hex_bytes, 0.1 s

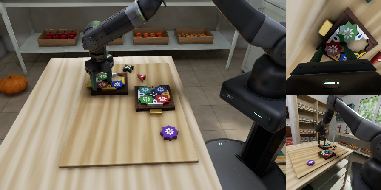R -168 523 775, 0 100 0, 66 0 75, 70. Base. Camera 566, 1 60 80, 100 -1 0

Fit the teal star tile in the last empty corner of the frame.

82981B7AA8008008005E3800800800
